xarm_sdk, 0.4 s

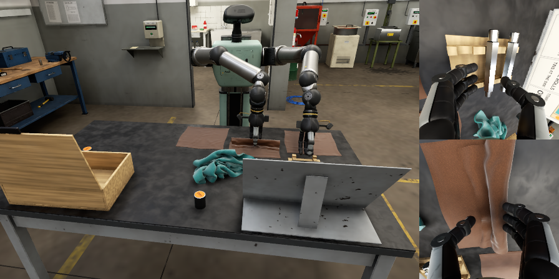R 619 90 42, -1 0 -100, -99 12 1, 51, tips 0 -35 145, 23 33 146, 0 34 147, -23 33 147. L 805 294 78, 44 -5 -89, 89 -9 45, 42, tips 0 31 145, 23 -29 147, 0 -29 147, -23 -29 146. Base. Camera 1820 -47 666, -88 -7 -46, -6 100 -3
right.set_servo_cartesian([619.3, 90.2, 41.7, 179.6, 0.2, -96.8])
right.set_gripper_position(341)
right.move_thumb(0.0, -34.7, 144.7)
right.move_index(23.0, 32.5, 146.2)
right.move_middle(0.0, 33.5, 147.0)
right.move_ring(-23.0, 33.1, 146.6)
left.set_servo_cartesian([805.3, 294.4, 78.0, 153.5, 0.5, 84.2])
left.set_gripper_position(284)
left.move_thumb(0.0, 30.8, 144.8)
left.move_index(23.0, -29.0, 146.7)
left.move_middle(0.0, -29.0, 146.6)
left.move_ring(-23.0, -29.1, 146.3)
base.move(0.0, 0.0, 0.0)

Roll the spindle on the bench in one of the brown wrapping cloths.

right.set_servo_cartesian([632.3, 88.1, 43.7, 179.8, 0.2, -96.8])
right.set_gripper_position(331)
right.move_thumb(0.0, -34.9, 144.7)
right.move_index(23.0, 32.6, 147.2)
right.move_middle(0.0, 31.8, 147.0)
right.move_ring(-23.0, 31.7, 146.5)
left.set_servo_cartesian([805.5, 294.5, 78.0, 153.5, 0.4, 84.2])
left.set_gripper_position(281)
left.move_thumb(0.0, 30.6, 144.8)
left.move_index(23.0, -29.3, 146.7)
left.move_middle(0.0, -28.8, 146.6)
left.move_ring(-23.0, -29.2, 146.3)
